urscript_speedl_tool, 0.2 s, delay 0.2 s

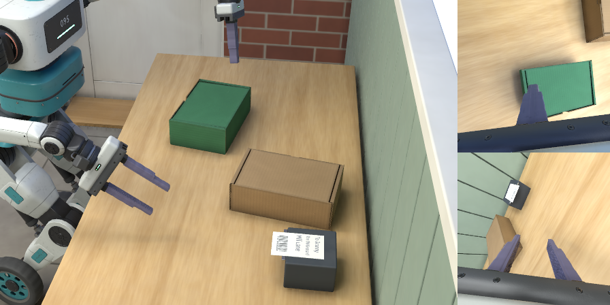R -156 978 1236, 82 57 -9, -57 79 -24, 60. L 27 916 1821, 9 95 -30, -28 -26 -92, 0. Base. Camera 1869, 1 57 82, 100 -1 0

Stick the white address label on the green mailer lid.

speedl(in_tool([0.216, 0.065, -0.015, 0.20, 0.26, 0.59]), a=5) # right
rq_move(162) # right
speedl(in_tool([0.000, 0.000, 0.000, 0.00, 0.00, 0.00]), a=5) # left
rq_move(255) # left
set_base([0.000, 0.000, 0.00])
